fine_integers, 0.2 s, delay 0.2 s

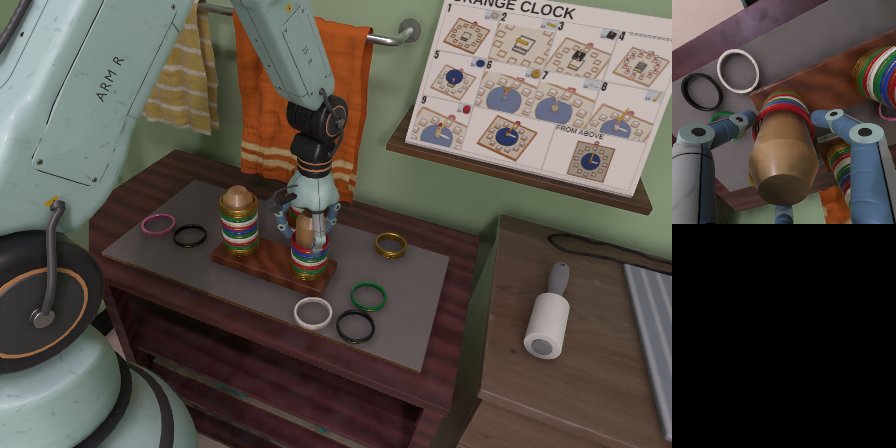R 418 -105 885, 0 0 -100, 80 60 0, 69, tips 0 -43 147, 37 21 147, -37 21 147. Base. Camera -165 -337 1411, 75 24 -62, 36 -93 8
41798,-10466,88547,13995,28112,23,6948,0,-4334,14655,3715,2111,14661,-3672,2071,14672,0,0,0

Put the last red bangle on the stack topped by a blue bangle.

41791,-10464,88547,13990,28101,29,8553,0,-5117,14654,4431,2508,14658,-4396,2537,14668,4,0,0
